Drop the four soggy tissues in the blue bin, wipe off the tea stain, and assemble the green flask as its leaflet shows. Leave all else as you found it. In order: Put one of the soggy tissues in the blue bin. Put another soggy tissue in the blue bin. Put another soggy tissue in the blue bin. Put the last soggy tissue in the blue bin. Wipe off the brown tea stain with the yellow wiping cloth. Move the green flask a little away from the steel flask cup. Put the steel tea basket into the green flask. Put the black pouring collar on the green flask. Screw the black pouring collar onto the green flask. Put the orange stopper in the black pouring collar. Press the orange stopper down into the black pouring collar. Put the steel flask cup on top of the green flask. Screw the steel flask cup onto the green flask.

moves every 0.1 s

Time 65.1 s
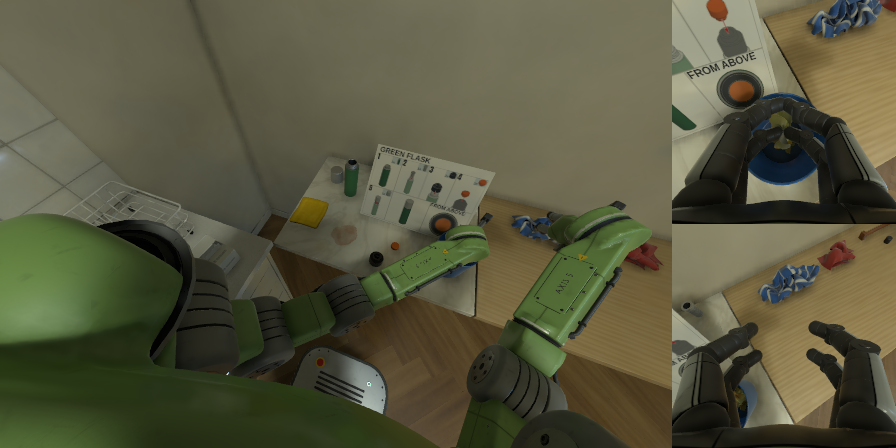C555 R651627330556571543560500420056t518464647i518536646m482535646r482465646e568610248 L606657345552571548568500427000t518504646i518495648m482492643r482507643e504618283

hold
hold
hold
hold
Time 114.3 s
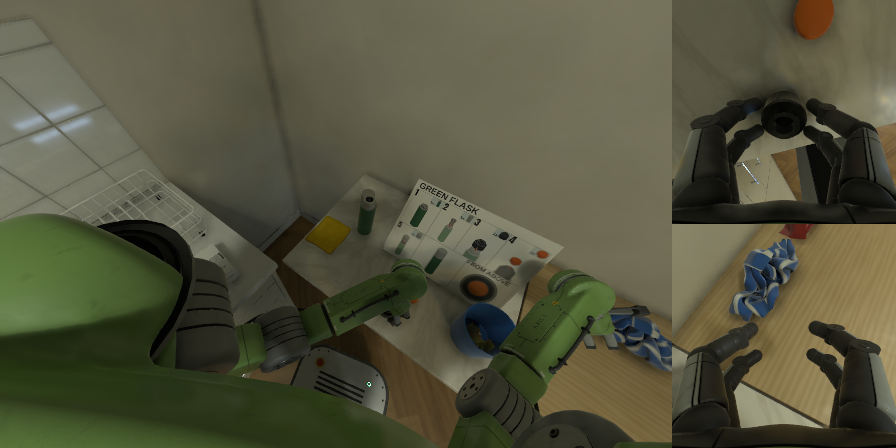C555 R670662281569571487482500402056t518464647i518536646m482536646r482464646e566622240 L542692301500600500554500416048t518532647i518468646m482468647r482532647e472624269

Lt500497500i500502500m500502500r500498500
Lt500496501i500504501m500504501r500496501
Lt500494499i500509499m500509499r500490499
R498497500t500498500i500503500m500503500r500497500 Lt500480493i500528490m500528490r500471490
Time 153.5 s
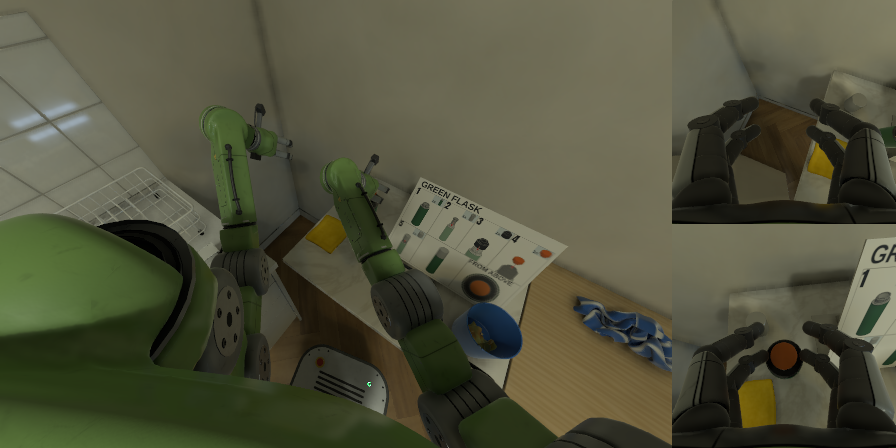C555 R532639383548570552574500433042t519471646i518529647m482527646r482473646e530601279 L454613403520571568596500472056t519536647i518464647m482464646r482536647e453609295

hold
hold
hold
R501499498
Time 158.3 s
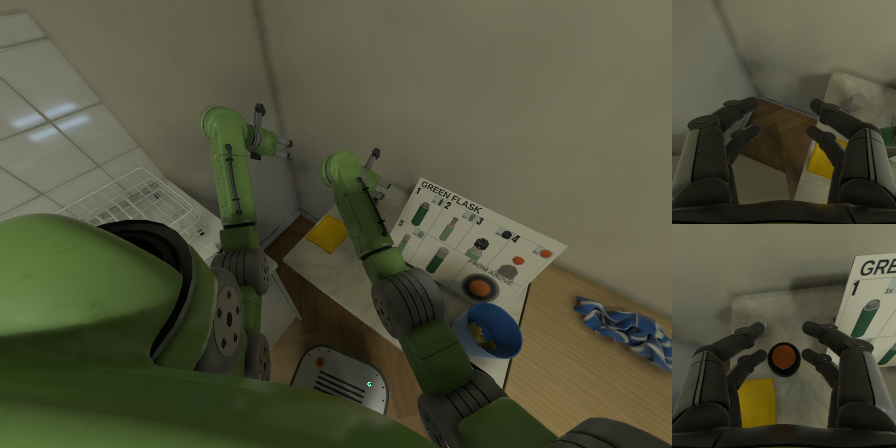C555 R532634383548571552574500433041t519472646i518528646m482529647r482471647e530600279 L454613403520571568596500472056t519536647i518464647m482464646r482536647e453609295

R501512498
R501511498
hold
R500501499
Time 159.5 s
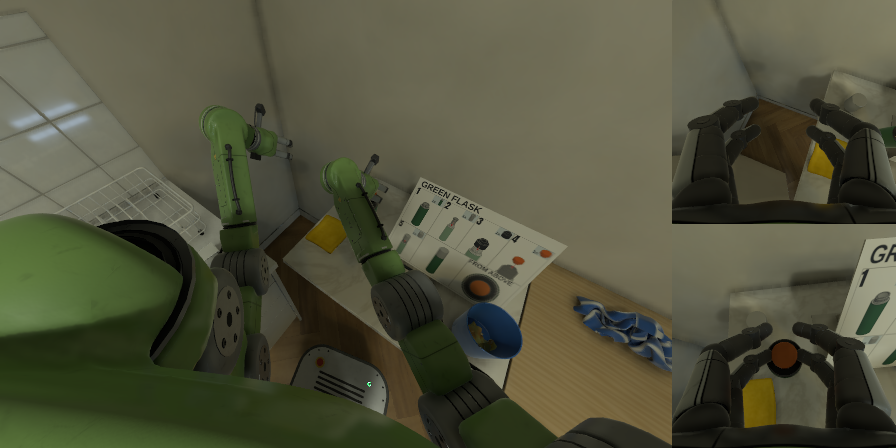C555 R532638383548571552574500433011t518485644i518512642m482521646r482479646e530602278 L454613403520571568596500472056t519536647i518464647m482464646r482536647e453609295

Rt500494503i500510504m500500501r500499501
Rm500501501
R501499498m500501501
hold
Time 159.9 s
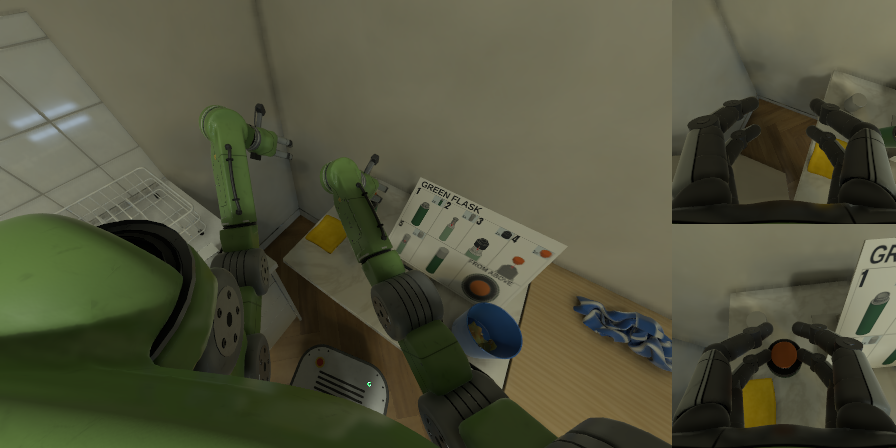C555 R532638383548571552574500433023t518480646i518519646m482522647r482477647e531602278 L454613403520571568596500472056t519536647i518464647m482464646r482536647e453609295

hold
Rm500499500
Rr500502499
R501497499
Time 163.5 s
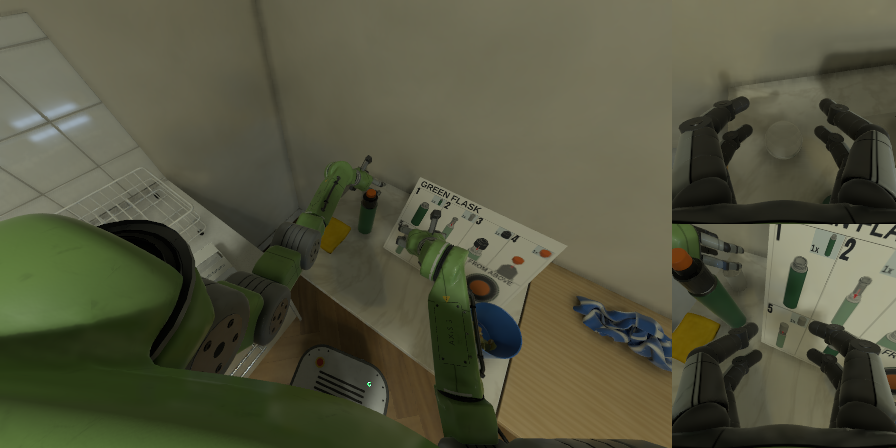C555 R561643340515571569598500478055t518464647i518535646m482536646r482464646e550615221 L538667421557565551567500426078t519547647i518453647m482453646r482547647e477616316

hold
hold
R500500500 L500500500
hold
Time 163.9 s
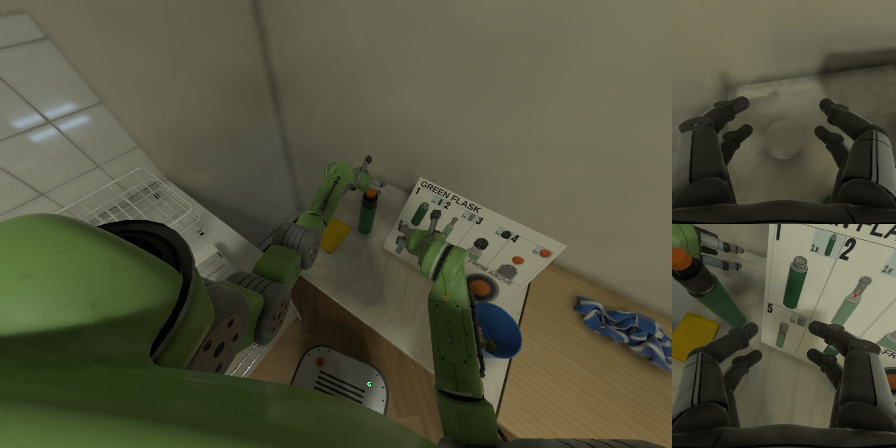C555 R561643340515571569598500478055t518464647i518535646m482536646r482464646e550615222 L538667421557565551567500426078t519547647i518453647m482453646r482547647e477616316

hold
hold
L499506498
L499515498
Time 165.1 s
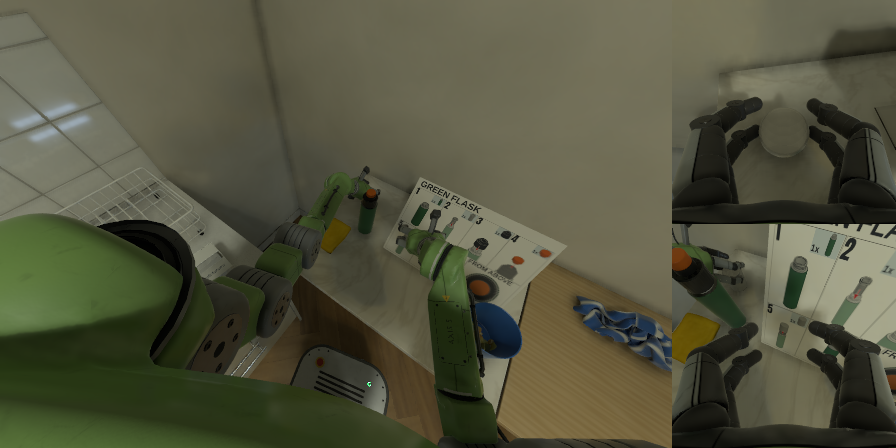C555 R561643340516571569598500478055t518464647i518535646m482536646r482464646e550615222 L537679420557565551567500426038t519528645i518474645m482466646r482536646e477618317

Lt500506502i500492502m500501501r500497500
hold
L500498499r500497500
Lt500506501r500496500
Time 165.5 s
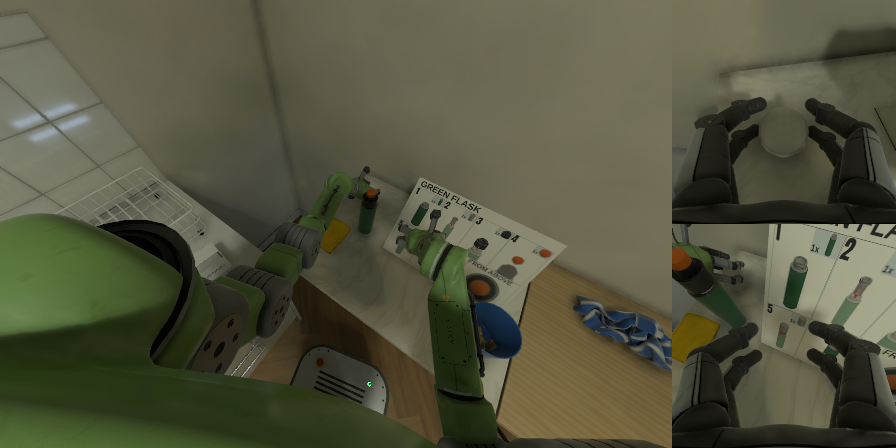C555 R561643340516571569598500478055t518464647i518535646m482536646r482464646e550615222 L538679420557565551567500426046t519532647i518470646m482464647r482536647e477618317

Lm500504499r500495500
Lr500494500
Lm500505499
Lr500494499
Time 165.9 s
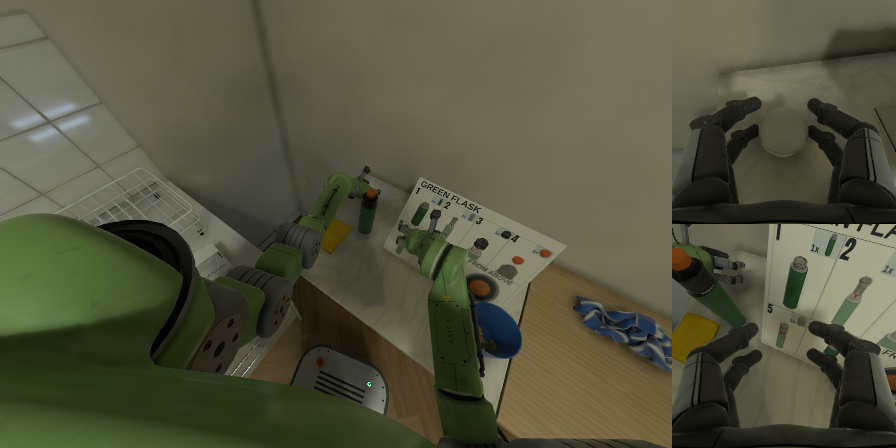C555 R561643340516571569598500478055t518464647i518535646m482536646r482464646e550615222 L538679420557565551567500426051t519533647i518467647m482464647r482536647e477618317

Lm500506499r500493499
R496503502502500499500t500494500i500506500m500505500r500494500 Lm500507499
R489509507504500498500t500489500i500512500m500511500r500489500 Lr500493499
R480518512508501498500t500487500i500513500m500513500r500487500 Lm500508499r500492499
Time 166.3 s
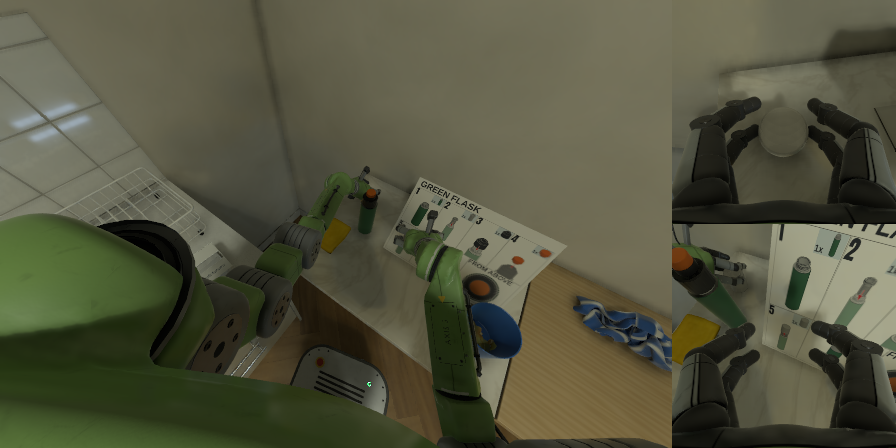C555 R559645342517569571597499478066t518458647i518541647m482541647r482459646e550617222 L538679420557565551567500426051t519533647i518467647m482464647r482536647e477618318

R472525517512502497500 L500499499r500492498
R466530521515502496500 L500492499m500509499
R463532524516502496500i500502500 L500481499r500491498
R462533524516502496500 L500469500m500510499
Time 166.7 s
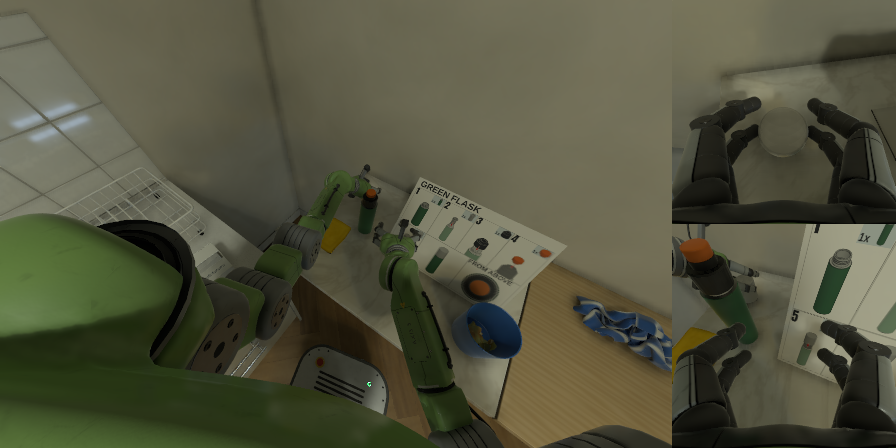C555 R547656351522554581597499474083t518450647i518549647m482549646r482451646e551625225 L538675420557565551567500426051t519533647i518467647m482464647r482535647e477618317

R462533524516502496500 L501460500
R463533523516501496500 L502451502m500511499r500490499
R465531522515501497500 L503445504m500511498
R470526518513501497500 L504441505
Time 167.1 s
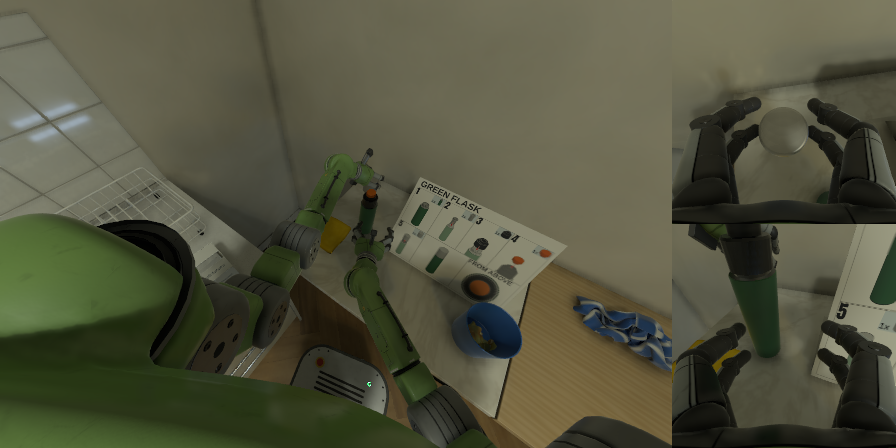C555 R532669362528534590596499471084t518450647i518550647m482550646r482450646e546635236 L538657421557564551567500426051t519533647i518467647m482464647r482536647e477613316

R477519513510501498500 L504440505m500511498r500489498
R486512507506500499500 L504439504m500511498
R494504502 L504439501m500512498r500488498
L500444491500500500500
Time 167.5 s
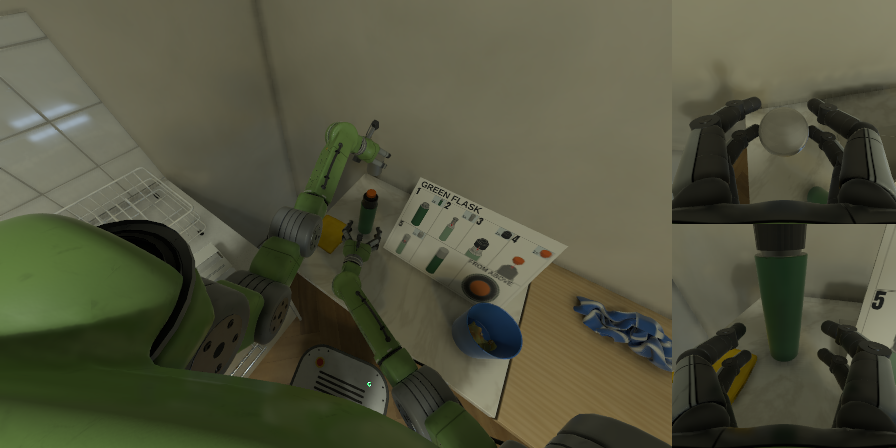C555 R526675365529524593595500470084t518450647i518550647m482550646r482450646e542638242 L540632423557564551567500426051t519533647i518467647m482465647r482536647e479603318

R501499499 L493451476r500487498
L486466462m500513498
L480481452r500486498
L477494447
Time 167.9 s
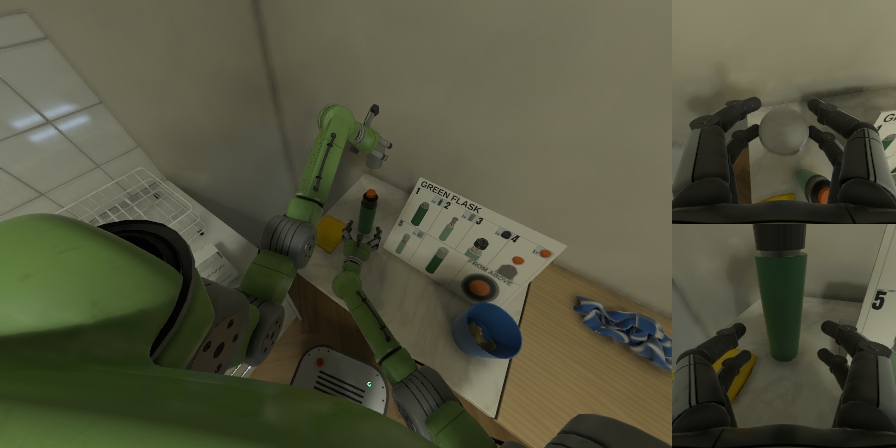C555 R526675366529524593595500470084t518450647i518550647m482550646r482450646e542638242 L535617410557564552567500426051t519533647i518467647m482465647r482536647e475604309

L477499445499500500500r500486497
L477501445m500514497r500485497
L476501445499500500500
L477501446r500485497
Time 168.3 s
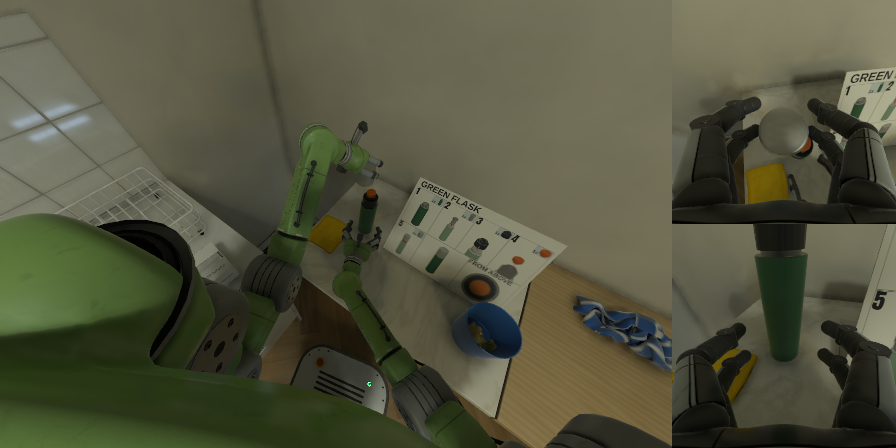C555 R526675366529525593595500470084t518450647i518550647m482550646r482450646e542638242 L525617388556564553568500427051t519533647i518467647m482465647r482535647e467611289

L477501448m500515497
L480501456r500484497
L485501467
L492501480
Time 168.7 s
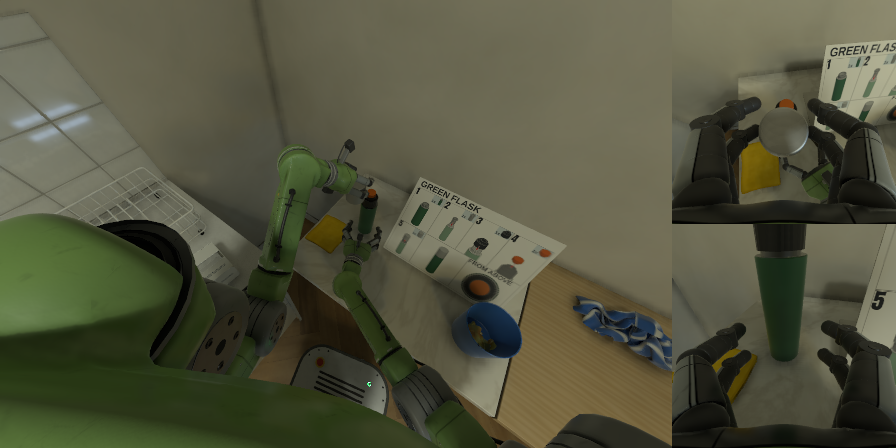C555 R526675366529524593595500470084t518450647i518550647m482550646r482450646e542638243 L516617370556564553568500427051t519533647i518467647m482465647r482535647e462614273

L497501491m500516497r500483496
L500501497
L500501498500500500500
L500500498m500517497r500482496
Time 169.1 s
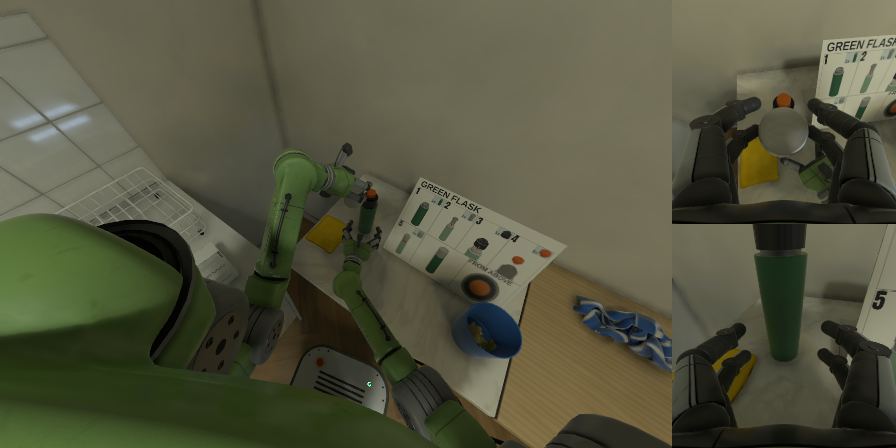C555 R526675366529525593595500470084t518450647i518550647m482550646r482450646e542638243 L515617368556564552568500427051t519533647i518467647m482465647r482535647e461614271

hold
hold
Lm500518497
R500499498 L501500498r500481496
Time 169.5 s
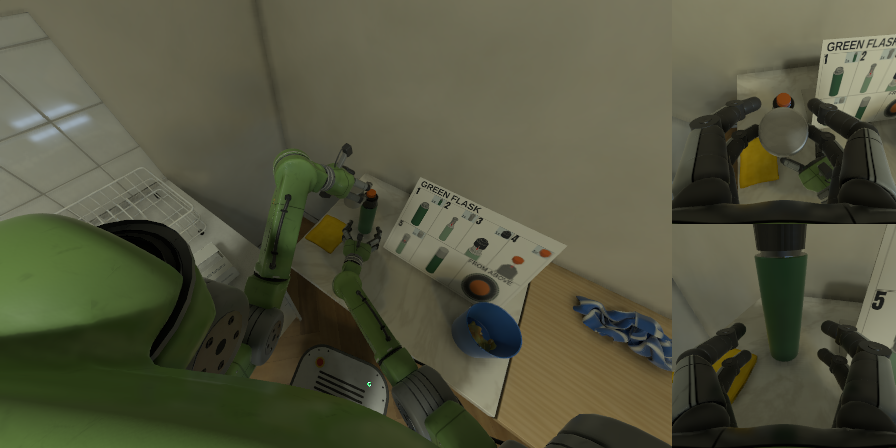C555 R526675366529525593595500470084t518450647i518550647m482550646r482450646e542638243 L515617368556564552568500427051t519533647i518467647m482465647r482535647e461614271

hold
Lm500519496
hold
Lr500480496
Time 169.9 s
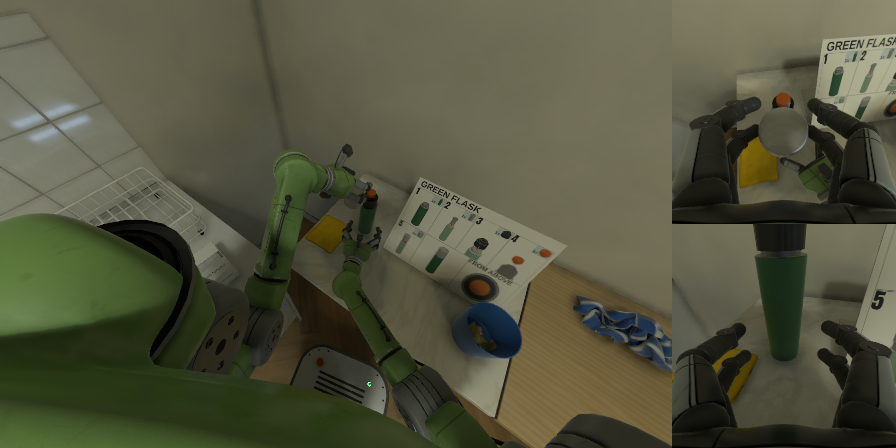C555 R526674366529525593595500470084t518450647i518550647m482550646r482450646e542638242 L515617368556564552568500427051t519533647i518467647m482465647r482535647e461615270

L501499500m500520496
L509500507
L517500514
L524501521
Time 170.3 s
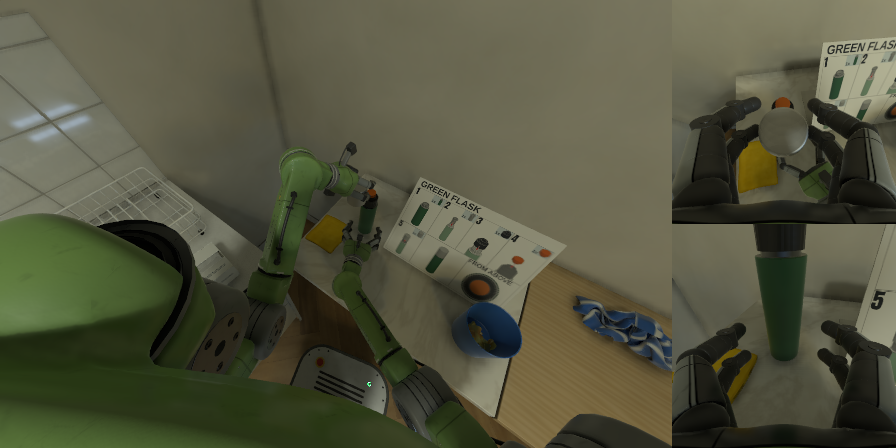C555 R526674366529525593595500470084t518450647i518550647m482550646r482450646e543638243 L519618371556564552568500427051t519533647i518467647m482465647r482535647e462614274

L527500524m500521496r500479496
L527500524m500521495
L525501521r500479495
L518505515m500522495
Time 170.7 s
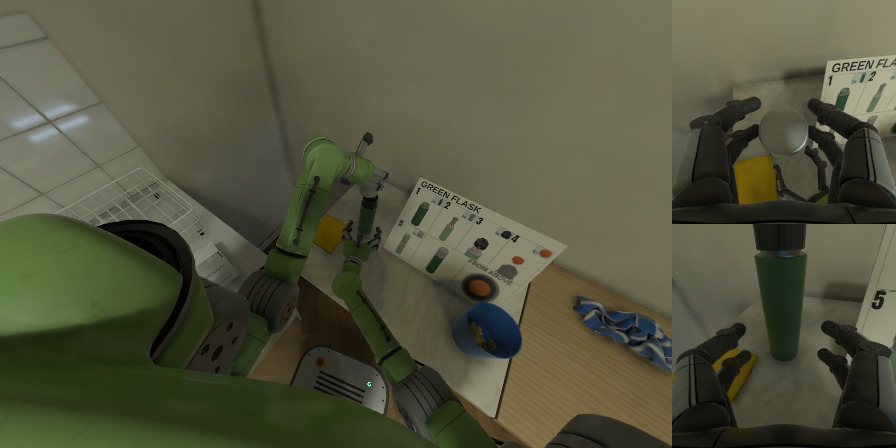C555 R526675366529525593595500470084t518450647i518550647m482550646r482450646e542638242 L530619381556565552568500426051t519533647i518467647m482465647r482535647e467612284

L511508509r500478495
L505514503
L502517500
L500521499
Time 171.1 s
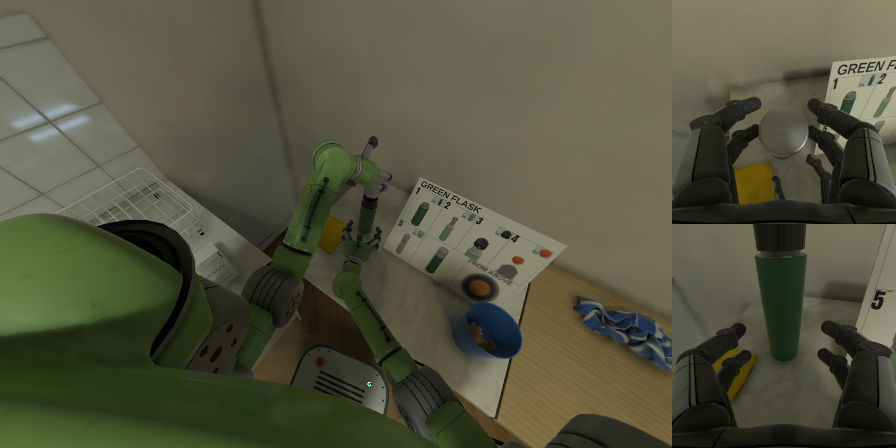C555 R526674366529525593595500470084t518450647i518550647m482550646r482450646e542638242 L533624384556564552568500427051t519533647i518467647m482465647r482535647e469614286

L500522499m500523495
L500523498r500477494
L500521498m500523494
L500517499
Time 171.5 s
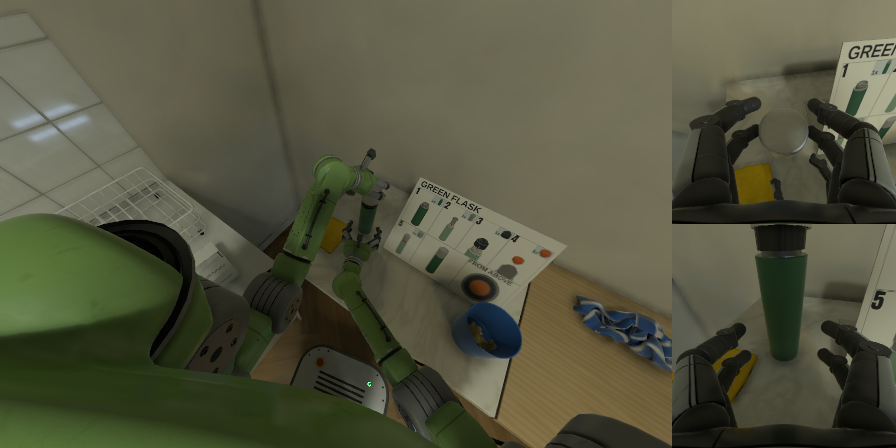C555 R526675366529525593595500470084t518450647i518550647m482550646r482450646e542638242 L533633384556564552568500427051t519533647i518467647m482465647r482535647e468617284

L500513499m500524494
Lr500476494
L500502498
Lm500524494
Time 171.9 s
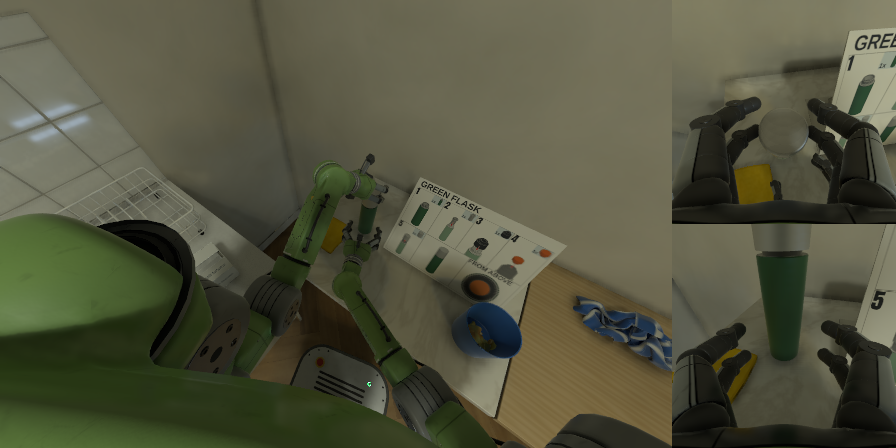C555 R526674366529525593595500470084t518450647i518550647m482550646r482450646e542638242 L533637384556564552568500427051t519533647i518467647m482465647r482535647e468618283

hold
Lt500503500i500497500m500522495r500478494
Lt500509500i500491500m500516496r500484496
Lt500513500i500487500m500509498r500491498
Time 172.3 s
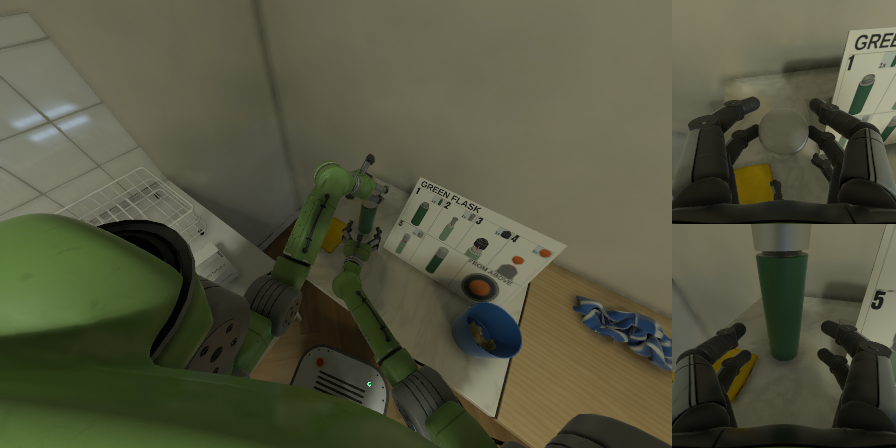C555 R526675366529525593595500470084t518450647i518550647m482550646r482450646e542638242 L533637384556564552568500427058t519537647i518463647m482465646r482535646e467618283

Lm500507498r500493498
Lm500505499r500495499
L501501499m500503500r500497499
Lm500501500r500499500
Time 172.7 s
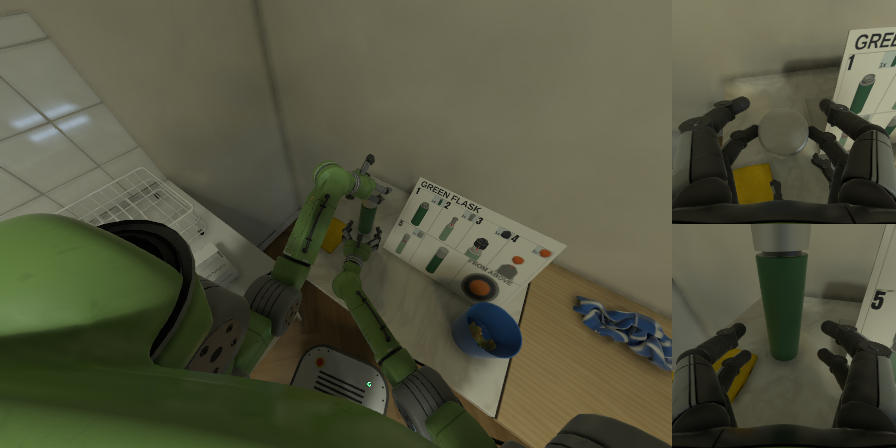C555 R526674366529525593595500470084t518450647i518550647m482550646r482450646e542638242 L533637384556564552568500427077t519547647i518454647m482464646r482536646e468618283

Lm500499501r500501500
Lm500497501r500503501
Lm500496501r500505501
Lm500494500r500508500
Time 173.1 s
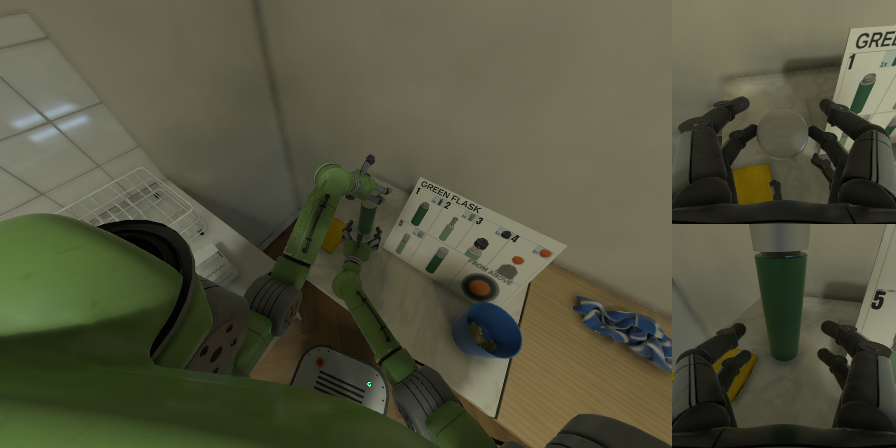C555 R526675366529525593595500470084t518450647i518550647m482550646r482450646e542638242 L533637384556564552568500427077t519547647i518453647m482461647r482539647e467618283

Lm500493500r500508500
Lm500494500
hold
L500498499
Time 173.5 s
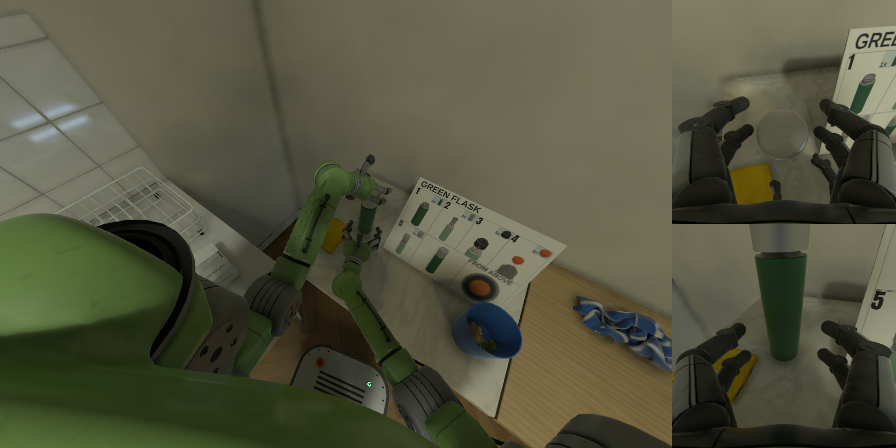C555 R526674366529525593595500470084t518450647i518550647m482550646r482450646e542638242 L533637384556564552568500427077t519547647i518453647m482454647r482546647e467618283

L500493499
L500486499
L500480499
L500477499
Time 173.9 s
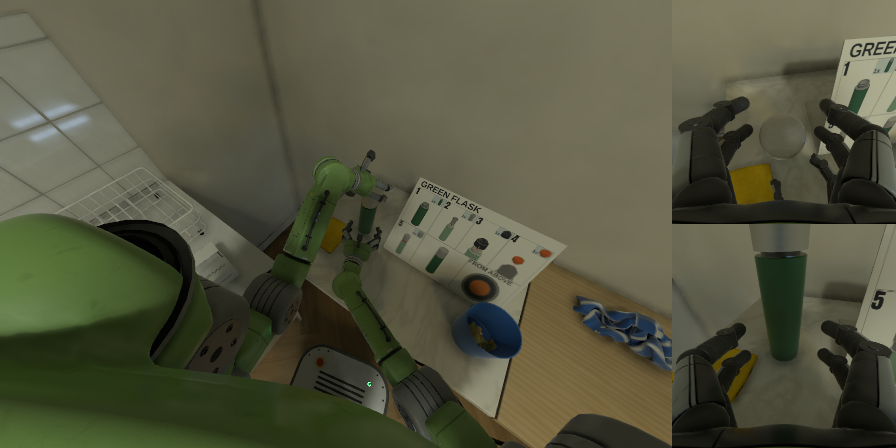C555 R526674366529525593595500470084t518450647i518550647m482550646r482450646e542638242 L533632384556564552568500427077t519547647i518453647m482454647r482546647e468617284

L500480499
L500484499500501501500t500498500i500502500m500501500r500499500
L500484499498504505500t500495500i500507500m500506500r500493500
L500480499497508509500t500498500i500501500m500501500r500499500
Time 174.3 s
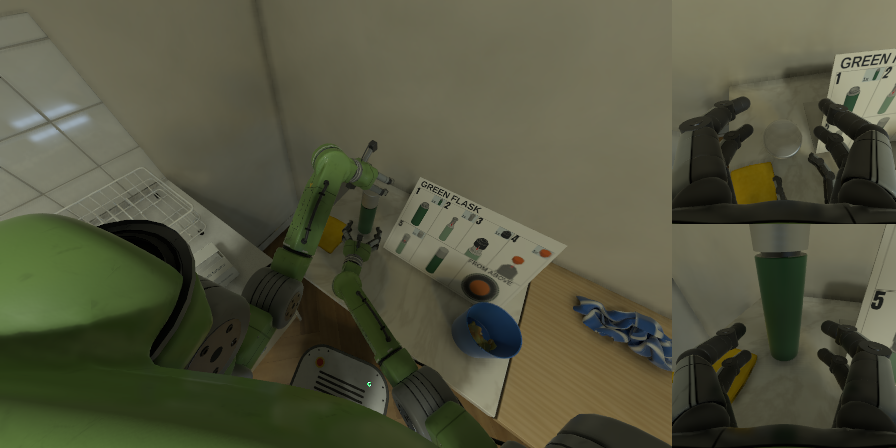C555 R526674366529525593595500470084t518450647i518550647m482550646r482450646e542638242 L533625384556566550566501425073t519545647i518456647m482455647r482545647e469613287

L499480499496511512500
L499481499496513513500i500498500
L499484499495514514500t500501500
L499488499495514515500
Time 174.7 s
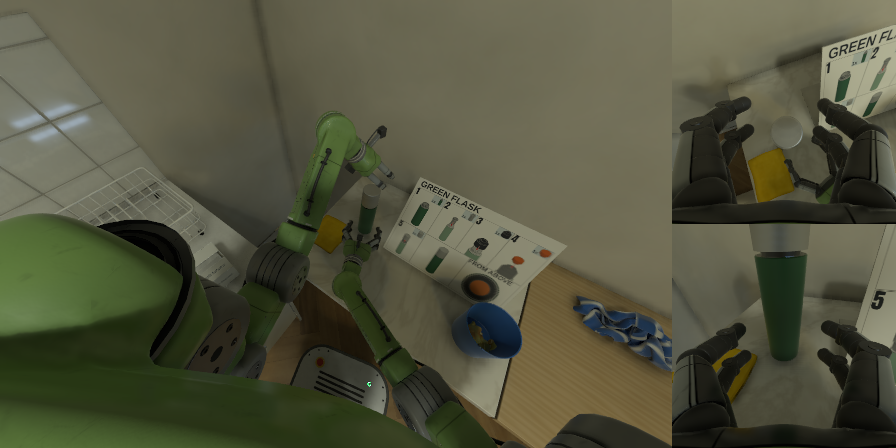C555 R526674366529525593595500470084t518450647i518550647m482550646r482450646e542638242 L532618383550578537551507414073t519544647i518455647m482455647r482545647e473603296

L500493499495513515500
L501497498495513514500
L501502498496513514500
L500506499496513514500
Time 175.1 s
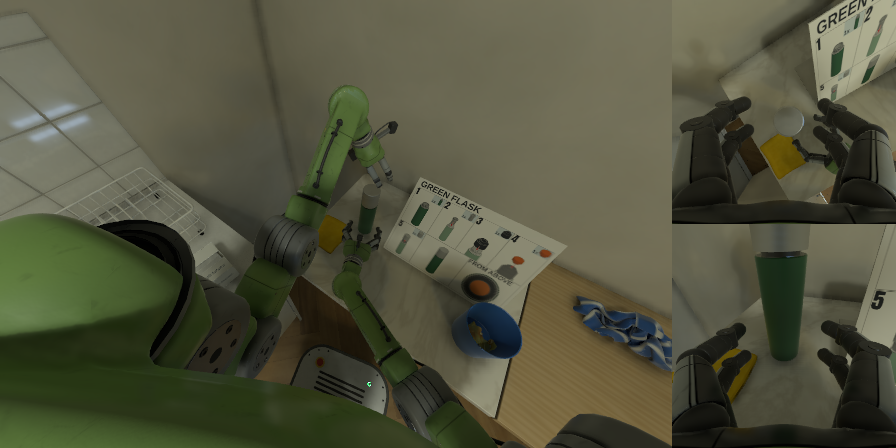C555 R526674366529525593595500470084t518450647i518550647m482550646r482450646e542638242 L532617383539589523532510406073t519545647i518455647m482455647r482545647e478593305

L500510499495513514500
L501511499495513514500
L501511499496513514500
L501512499496513514500
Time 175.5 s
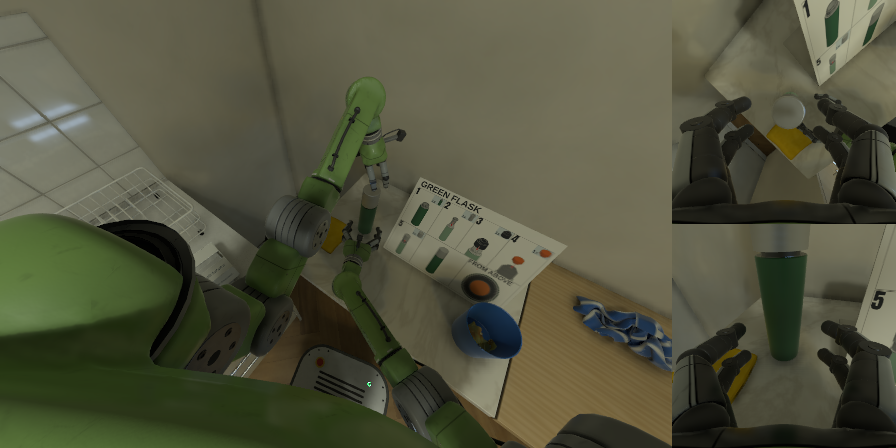C555 R526674366529525593595500470084t518450647i518550647m482550646r482450646e542638242 L531623382523597510512508401073t519545647i518455647m482455647r482545647e484587311

L501512498496513514500
L501512498496513514500
L501510499497511512500
L500508499497509509500
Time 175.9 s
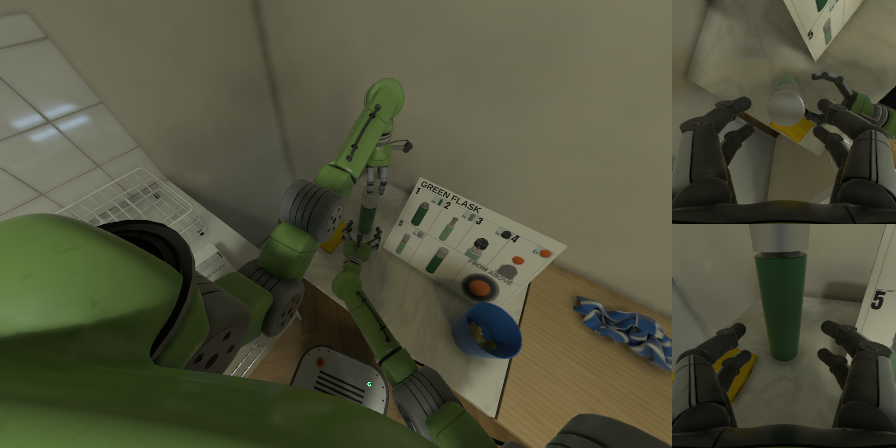C555 R525674365529525593595500470084t518450647i518550647m482550646r482450646e542638242 L531628382505600502492502400073t519545647i518455647m482455647r482545647e490582316

L500504499498505505500
L500500498500502502500
hold
hold
